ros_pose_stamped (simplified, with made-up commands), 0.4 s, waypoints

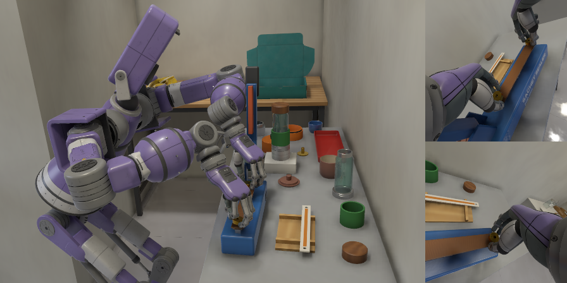R 546 -265 99, 0 0 -100, 86 -51 0, 27, tips 15 25 124, 24 68 125, 6 68 125, -10 40 66. L 524 -67 99, 0 0 -100, -89 45 0, 28, tips 15 -25 125, 24 -68 126, 7 -68 125, -10 -40 66. Base. Camera 828 -1175 682, -32 87 -37, 95 32 -6
right_pose: {position: {x: 0.5464, y: -0.2654, z: 0.0993}, orientation: {x: 0.869, y: 0.495, z: 0.000, w: 0.002}}
right_gripper: {position: 0.0275}
right_thumb: {thumb_x: 0.0153, thumb_y: 0.0254, thumb_z: 0.1245}
right_index: {index_x: 0.0242, index_y: 0.0681, index_z: 0.1253}
right_middle: {middle_x: 0.0064, middle_y: 0.0678, middle_z: 0.1254}
right_ring: {ring_x: -0.0098, ring_y: 0.0403, ring_z: 0.0657}
left_pose: {position: {x: 0.5236, y: -0.0665, z: 0.0989}, orientation: {x: -0.524, y: 0.852, z: -0.001, w: 0.001}}
left_gripper: {position: 0.0275}
left_thumb: {thumb_x: 0.0151, thumb_y: -0.0254, thumb_z: 0.1249}
left_index: {index_x: 0.0239, index_y: -0.0677, index_z: 0.1257}
left_middle: {middle_x: 0.0066, middle_y: -0.0681, middle_z: 0.1252}
left_ring: {ring_x: -0.0098, ring_y: -0.0401, ring_z: 0.0657}
base: {forward: 0.0000, left: 0.0000, turn_left: 0.000}

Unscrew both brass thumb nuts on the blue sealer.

right_pose: {position: {x: 0.5461, y: -0.2650, z: 0.0995}, orientation: {x: 0.850, y: 0.527, z: 0.000, w: -0.001}}
right_gripper: {position: 0.0074}
right_thumb: {thumb_x: 0.0152, thumb_y: 0.0282, thumb_z: 0.1248}
right_index: {index_x: 0.0242, index_y: 0.0631, index_z: 0.1253}
right_middle: {middle_x: 0.0063, middle_y: 0.0634, middle_z: 0.1256}
right_ring: {ring_x: -0.0098, ring_y: 0.0407, ring_z: 0.0653}
left_pose: {position: {x: 0.5237, y: -0.0659, z: 0.0991}, orientation: {x: -0.558, y: 0.830, z: -0.001, w: 0.000}}
left_gripper: {position: 0.0068}
left_thumb: {thumb_x: 0.0150, thumb_y: -0.0330, thumb_z: 0.1233}
left_index: {index_x: 0.0231, index_y: -0.0612, index_z: 0.1250}
left_middle: {middle_x: 0.0066, middle_y: -0.0645, middle_z: 0.1246}
left_ring: {ring_x: -0.0098, ring_y: -0.0406, ring_z: 0.0649}
base: {forward: 0.0001, left: 0.0000, turn_left: 0.000}
